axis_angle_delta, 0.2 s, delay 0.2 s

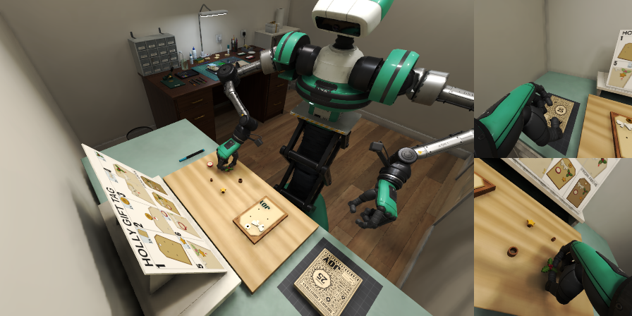R 476 -194 882, 6 -2 -100, 95 -30 6, 1, tips 18 34 106, 19 57 108, 6 44 69, -9 40 60, -21 39 54. L 490 303 1020, 50 -42 -76, -79 -57 -20, 14, tips 17 -26 106, 17 -68 108, 7 -43 74, -10 -40 66, -21 -39 60. Base. Camera 953 272 1543, -56 -48 -67, -65 76 0

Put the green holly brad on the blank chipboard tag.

right position: 0.0 0.2 2.5; gripper: 0.0; thumb: 0.0 0.1 0.0; index: 0.0 -0.3 -0.1; middle: 0.0 0.0 -0.1; ring: -0.1 0.2 -0.1; little: 0.0 0.1 -0.1
left position: 0.0 0.0 0.0; gripper: 1.4; thumb: 0.0 0.1 0.1; middle: 0.0 0.0 0.0; ring: 0.0 0.0 0.0; little: 0.0 0.0 0.0
base: 0.0 0.0 0.0
